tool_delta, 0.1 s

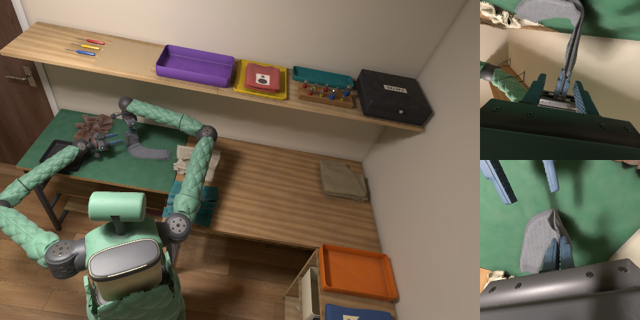R -481 1406 1454, 0 100 0, -57 0 82, 4. L -543 1411 1387, 82 10 57, -57 0 82, 50. Base. Camera 1547, 11 73 68, 99 -15 0

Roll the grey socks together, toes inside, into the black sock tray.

R499484484500500500497 L500500500 B500500500
